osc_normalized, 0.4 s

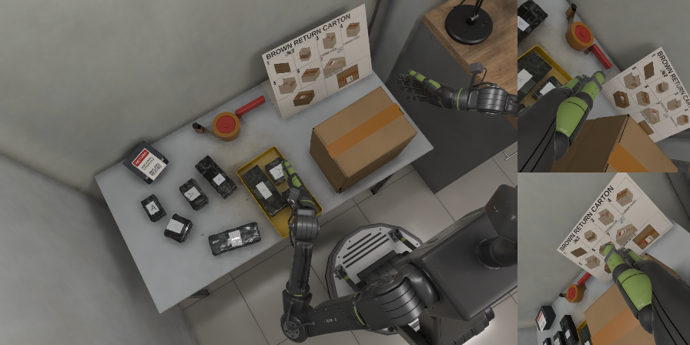R 464 -148 413, 33 92 -23, 76 -40 -52, 30, tips 55 104 74, 27 144 97, 5 153 102, -17 145 98, -39 121 88. L 460 163 315, 34 -91 -24, -74 -41 53, 30, tips 56 -104 75, 26 -143 97, 4 -153 102, -18 -145 97, -40 -122 86. Base. Camera 202 434 1482, 27 -10 -96, -53 -84 -6

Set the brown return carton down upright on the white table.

[-0.001, 0.002, 0.000, 0.000, 0.000, 0.000, 0.38, 0.000, 0.000, 0.000, 0.000, 0.000, 0.000, 0.000, 0.000, 0.000, 0.000, 0.000, 0.000, 0.000, 0.000, 0.000, -0.001, 0.002, 0.000, 0.000, 0.000, 0.000, 0.39, 0.000, 0.000, 0.000, 0.000, 0.000, 0.000, 0.000, 0.000, 0.000, 0.000, 0.000, 0.000, 0.000, 0.000, 0.000, -0.225, -0.381, -0.052]
